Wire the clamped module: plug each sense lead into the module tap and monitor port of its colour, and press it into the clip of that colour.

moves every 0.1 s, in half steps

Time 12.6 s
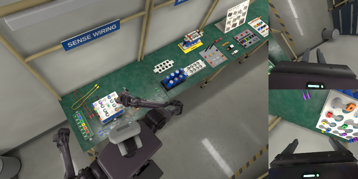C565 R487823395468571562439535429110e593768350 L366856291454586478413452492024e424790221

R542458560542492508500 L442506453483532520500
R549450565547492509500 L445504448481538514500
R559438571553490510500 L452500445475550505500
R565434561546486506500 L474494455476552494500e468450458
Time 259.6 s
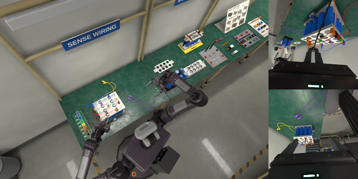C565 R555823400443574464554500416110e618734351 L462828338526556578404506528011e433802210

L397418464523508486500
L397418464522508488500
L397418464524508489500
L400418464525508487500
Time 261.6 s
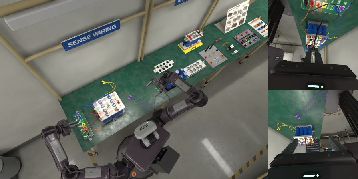C565 R555823401443574464554500416110e618734351 L410820325561565545441499580011e427763239

L578584546487512516500
L587566554
L585550553
L578536548
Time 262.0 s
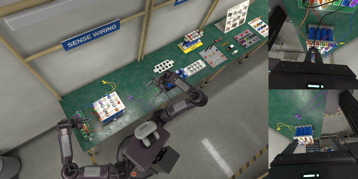C565 R555823400443574464554500416110e618734351 L428836337558572538445500584011e424772242

L575528546
L573524545
L567524541500500500500
L555520533
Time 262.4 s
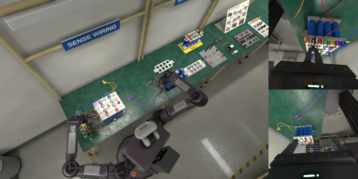C565 R555823401443574464554500416110e618734351 L444842347558572538445500584011e424779246

L541508524502500501500
L527498513504504505500e501494513
L518492502512514518500
L510490495520522532500
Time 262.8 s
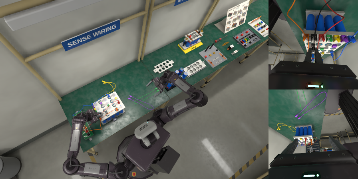C565 R555823401443574464554500416110e618734351 L450843351557573538448496585011e424778248

L508490491525530542500
L508490491530536550500
L511488490531538551500
L511488490531538551500
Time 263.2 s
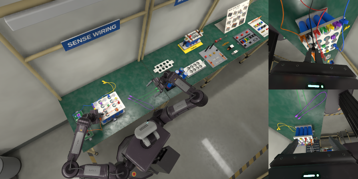C565 R555823401443574464554500416110e618734351 L452841350538582543481462590011e424772244

L510488492530538553500e507470478
L510486492530538553500
L512486493526540555500
L513488492520540558500
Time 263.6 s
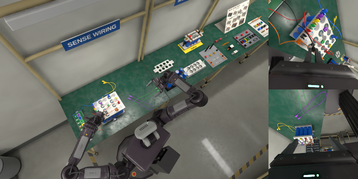C565 R555823401443574464554500416110e618735351 L455838349518583553527444578011e426767239

L510490492514538559500
L510490492511538560500
L510490492509538560500e513462520
L511488490507536559500
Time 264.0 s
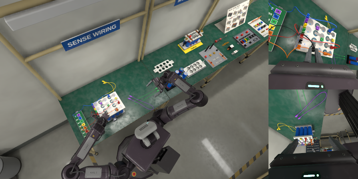C565 R555823401443574464554500416110e618734351 L457836347497581558570460559011e428760242

L510488492506534556500
L509490494508530550500
L508490495506526542500
L506494494504520534500
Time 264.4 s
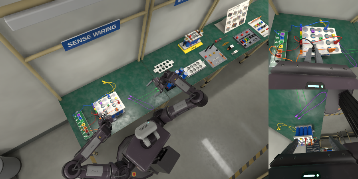C565 R555823401443574464554500416110e618734351 L459834347481574565592490539011e430755245

L505502496505514522500
L503508495503508514500
L502508497
hold
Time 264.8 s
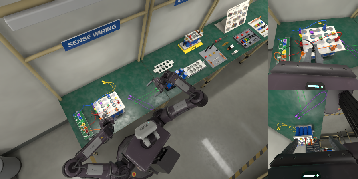C565 R555823401443574464554500416110e618734351 L460835346477570568595500532011e430755247

hold
L500498496
L500498500
L500498522e505494525
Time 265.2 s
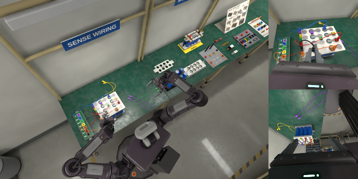C565 R555823400443574464554500416110e618734351 L459835347477570568595500532011e430755248

L502502542e506494542
L502512544
L502524537498500499500
L501538517
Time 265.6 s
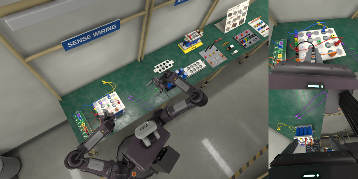C565 R555823401443574464554500416110e618735351 L460839357477571567595500532011e431755257

L500546500
L499536497
L500524500
L500520500
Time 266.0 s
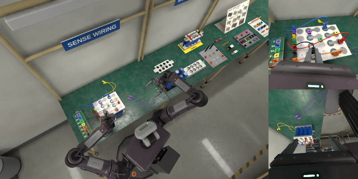C565 R555823400443574464554500416110e618734351 L459847357477570567595500532011e430760261

L501522498
L500530496
L502532497e498512511
hold
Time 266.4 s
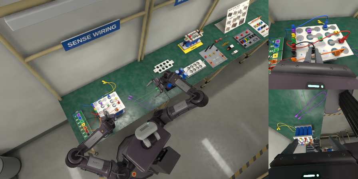C565 R555823400443574464554500416110e618734351 L460849357476568570595500533011e429762261

L499526497
hold
hold
L499524497
L500510496
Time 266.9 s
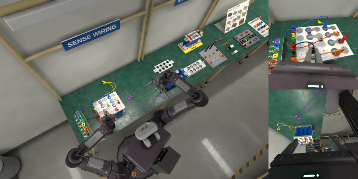C565 R555823400443574464554500416110e618735351 L460849357476568570595500533011e429762261

L502498494
L502494494
hold
hold
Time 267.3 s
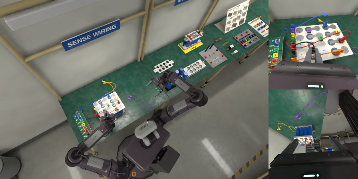C565 R555823401443574464554500416110e618735351 L460849357477571567595500532011e430761261

hold
L502504494
L502512494
L502508494
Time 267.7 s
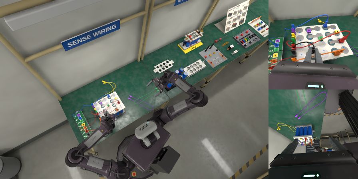C565 R555823401443574464554500416110e618734351 L460849357477570568595500532011e429762261

L502502494497500498510
L502500494497500498507
hold
hold
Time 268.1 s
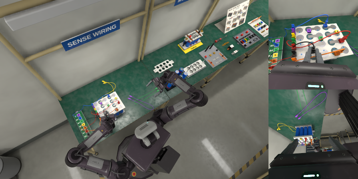C565 R555823401443574464554500416110e618734351 L460849356477570568595500532021e429762261

L502494494
L505474482499502502500
L510450466497506501500
L512428460491518503500e510452440
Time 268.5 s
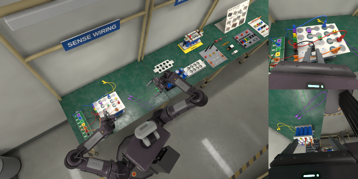C565 R555823401443574464554500416110e618734351 L461843353478571567595500530018e430759256

L507414464481532507500e516446427
L498418477473546509500e517458437
L488432492468558508500e515470458
L468456505470564507500e509484482
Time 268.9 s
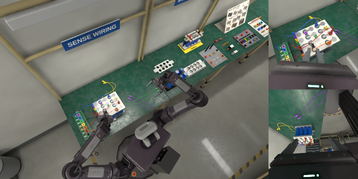C565 R555823400443574464554500416110e618735351 L461827348494581558600509497018e433749243

L450476511475568505500e503494502
L440492511480570501500e500498522
L439500510485570497500e503498540
L450514508489566495500
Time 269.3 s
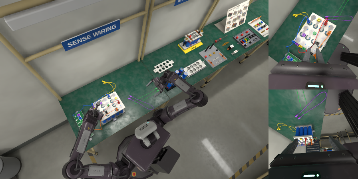C565 R555823401443574464554500416110e618735351 L448824351519589540584506447018e434748247

L461526506493560496500
L475538503496550495500
L487546501499538494500
L499550502499522497500
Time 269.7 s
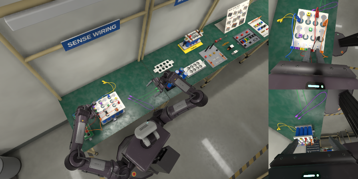C565 R555823401443574464554500416110e618735351 L442832353536590526559500419018e434750258

L504546500500510500500
L506526499
hold
L501498498
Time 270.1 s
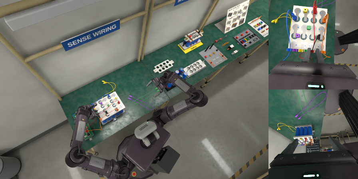C565 R555823401443574464554500416110e618735351 L443838353537590524555500416018e434753261

hold
L501502498
L506514502
L511524505
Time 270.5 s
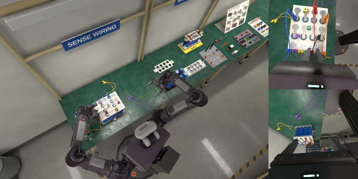C565 R555823401443574464554500416110e618735351 L443840354537590524555500416018e433753262

L513528506
L513526506
L511524505
L509520504
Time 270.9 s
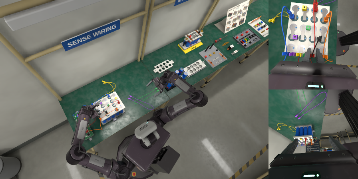C565 R555823401443574464554500416110e618735351 L446846356537590524555500417018e433756265

hold
L502502497501500498500
L499498497
L499498497500500500497
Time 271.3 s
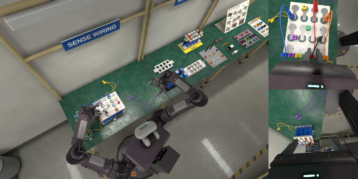C565 R555823401443574464554500416110e618735351 L446847356538589525555500417018e432757265

L501498498500500500496
hold
hold
L499498497500500500497
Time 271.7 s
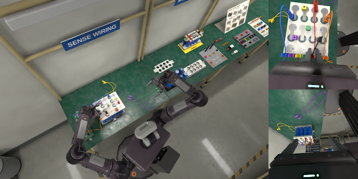C565 R555823401443574464554500416110e618735351 L446847356538589525555500417011e433757265

hold
L500498496500500500497
hold
L501500498502500501497
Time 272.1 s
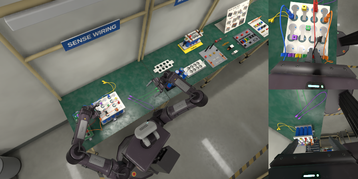C565 R555823401443574464554500416110e618735351 L446847356538589524555500417002e433757265

L501500498
hold
hold
L499498497
L499498497500500500509
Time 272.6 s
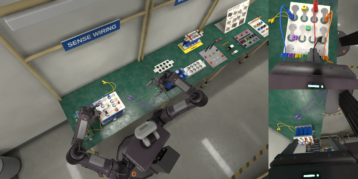C565 R555823401443574464554500416110e618735351 L446847356537589525555500417002e432757265

hold
hold
hold
L500498496500500500509
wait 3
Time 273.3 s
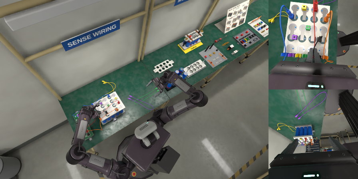C565 R555823401443574464554500416110e618735351 L446847356537589525555500417003e432757265

L499484497499498509500
L499470497498496522500
L503460492496496536500
L505464484495496544500
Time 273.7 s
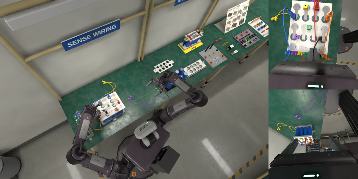C565 R555823401443574464554500416110e618735351 L446842355523594524556507418003e436750265

L507492474494496546500
L508524465496496543500
L501538472498496532500
L498538484498496522500
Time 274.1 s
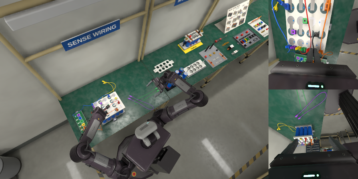C565 R555823401443574464554500416110e618735351 L447845350492597521554522419003e442743268

L502538497499498513500
L506536506500500504500
L502532511
L499540516502502497513e499520523
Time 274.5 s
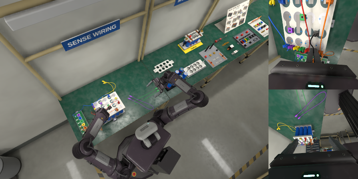C565 R555823400443574464554500416110e617734351 L447848350485597519554525419003e444744273

hold
hold
hold
L503542509502502494500
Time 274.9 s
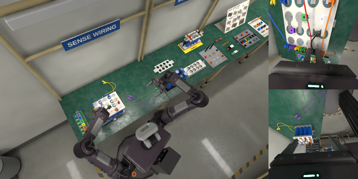C565 R556823400443574464554500416110e617735351 L446848351484597519554525420015e445743274

hold
L506538506
L506514506504500493503
L502488504504496493500
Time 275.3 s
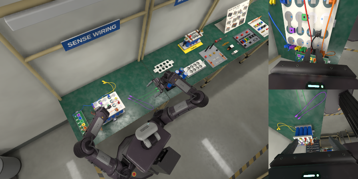C565 R555823400443574464554500416110e618735351 L446848351484597518554524420018e445743274

L494462494505478496500
L481442481506458502500
L476450468505442503500
L469466463505434503500
